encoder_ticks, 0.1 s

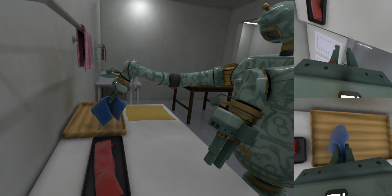R joints 80 40 -54 70 76 -95 37, 700 -379 145, 53 -16 -83, 14 -95 28, 16. L joints 128 44 -117 133 99 -84 26, 446 171 147, 42 1 -91, -91 -1 -42, 22. Torso joints 297. Base. Camera 694 453 386, -23 -94 -26, -97 22 6
2956,2504,1435,2845,2907,961,2469,16,3500,2543,714,3561,3177,1090,2348,22,297,0,0,2048

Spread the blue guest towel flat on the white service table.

2989,2440,1426,2709,2845,1004,2451,14,3499,2544,714,3561,3176,1090,2348,22,298,0,0,2048
